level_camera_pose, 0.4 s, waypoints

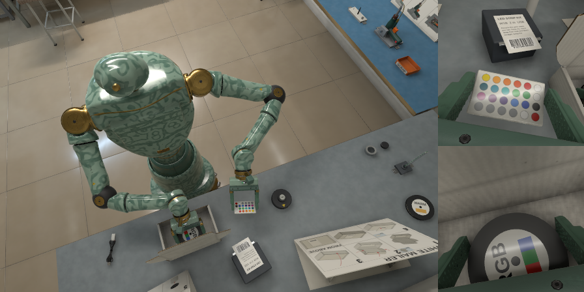R -182 1182 164, 21 79 -58, -94 0 -34, 103. L 45 1068 272, 3 58 -81, -100 0 -3, 85. Base. Camera 1206, -5 89 46, 100 6 0
R455795291521579442406500466103 L511767318503558419400500497085 B500500500

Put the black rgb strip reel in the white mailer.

R455796291521579442406500466110 L511767318503558419400501497075
